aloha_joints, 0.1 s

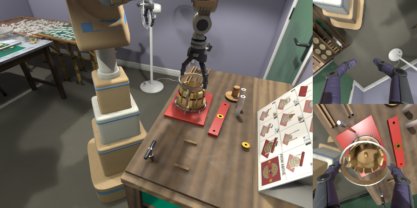R joints 105 55 -123 118 -67 -1 -135, 318 -356 982, -1 1 -100, 27 -96 -1, 117, tips 0 -67 147, 0 67 148. L joints 115 46 -121 111 -72 11 72, 366 331 1050, 0 1 -100, -18 98 1, 41, tips 0 29 145, 0 -28 146. Torso joints 618. Base. Camera -100 -961 1394, 30 74 -61, 93 -37 0
[2.002, 0.800, -2.109, 1.935, -1.263, 0.189, 1.263, 0.32, 0.000, 0.029, 0.145, 0.000, -0.028, 0.146, 1.841, 0.959, -2.151, 2.064, -1.175, -0.023, -2.364, 0.93, 0.000, -0.067, 0.147, 0.000, 0.067, 0.148, 0.618, 0.000, 0.000, 0.000]

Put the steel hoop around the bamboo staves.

[2.002, 0.800, -2.109, 1.937, -1.264, 0.189, 1.264, 0.32, 0.000, 0.029, 0.145, 0.000, -0.029, 0.146, 1.798, 0.952, -2.161, 2.027, -1.147, -0.054, -2.387, 0.81, 0.000, -0.045, 0.150, 0.000, 0.034, 0.151, 0.618, 0.000, 0.000, 0.000]
